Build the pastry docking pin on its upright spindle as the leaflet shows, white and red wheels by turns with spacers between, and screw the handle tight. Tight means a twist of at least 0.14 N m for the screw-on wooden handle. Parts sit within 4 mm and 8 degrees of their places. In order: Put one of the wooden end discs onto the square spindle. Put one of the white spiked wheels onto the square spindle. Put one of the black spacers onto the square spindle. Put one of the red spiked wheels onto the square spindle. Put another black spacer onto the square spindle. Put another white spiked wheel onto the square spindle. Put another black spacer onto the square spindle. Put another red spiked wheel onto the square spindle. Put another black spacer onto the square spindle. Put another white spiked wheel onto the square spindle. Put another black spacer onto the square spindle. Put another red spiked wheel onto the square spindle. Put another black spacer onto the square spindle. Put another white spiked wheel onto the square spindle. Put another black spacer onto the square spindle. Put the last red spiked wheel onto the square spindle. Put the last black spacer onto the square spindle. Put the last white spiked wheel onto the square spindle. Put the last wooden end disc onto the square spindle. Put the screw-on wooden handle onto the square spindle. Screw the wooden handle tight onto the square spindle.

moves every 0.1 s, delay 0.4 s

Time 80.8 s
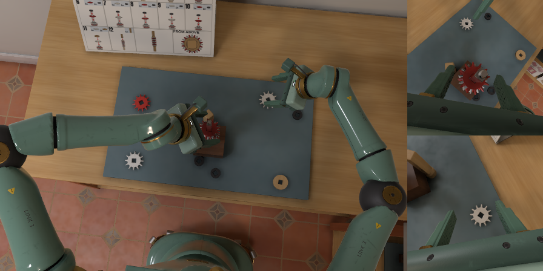C576 R539753341445582518531500595070e589698262 L497728309553582523541500409070e402658279

L496490462497482504500
L497497468498482504500e520476491
L498508478498483503500e525483498
L499518488497483503500e529494506
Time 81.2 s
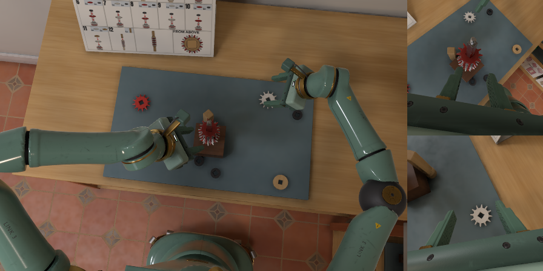C576 R539753341445582518531500595070e589698262 L488720298548583529551500414043e394650271

L500530498496482503500e532504514
L501539505497482503500e535512519
L501544510497483503500e534521522
L501545511497483502500e531527522
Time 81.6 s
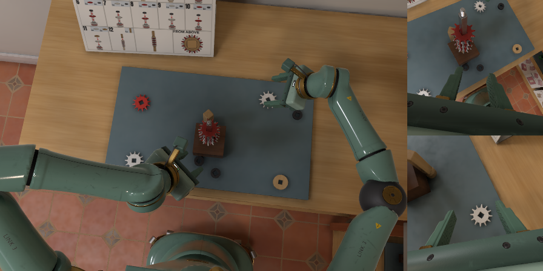C576 R539753341445582518531500595070e589698262 L487719284536586537572500430043e402640268

L501546512497482501500e530530520
L501546512497482501500
L501545511497483502500
L501543510497484501500
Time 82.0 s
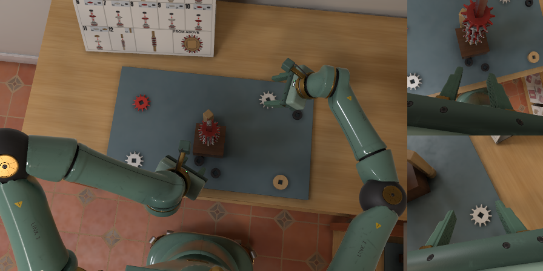C576 R539753341445582518531500595070e589698262 L487735286522589540587500451043e416645275

L501535506497487501500
L500524502498491500500
L499512500
L500503500500499500500
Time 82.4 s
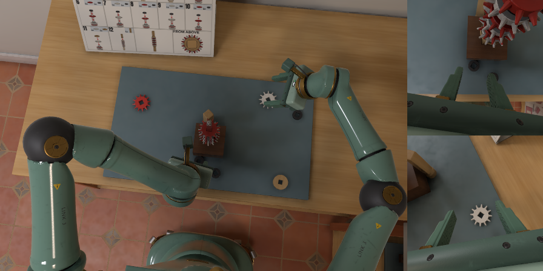C576 R539753341445582518531500595070e589698262 L488755291510592539597500476043e428659284

hold
hold
L501506501
L502514503e508508501
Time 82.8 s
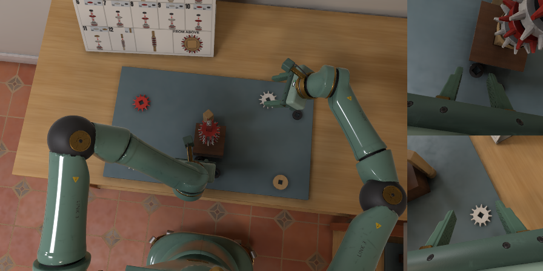C576 R539753341445582518531500595070e589698262 L488766293504593537599500490043e432669287

L502516503e509510501
L502513502e504512502
L501507500e502507501
L500502500
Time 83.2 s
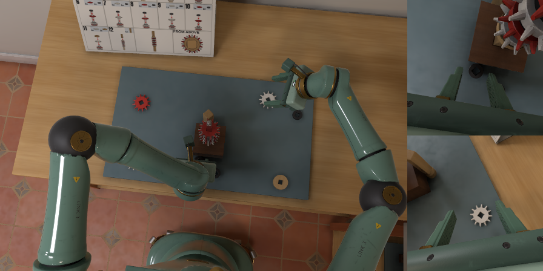C576 R539753341445582518531500595070e589698262 L488767293504593537600500490043e432670287

hold
hold
L500499500500500500460
L500499500500500500460
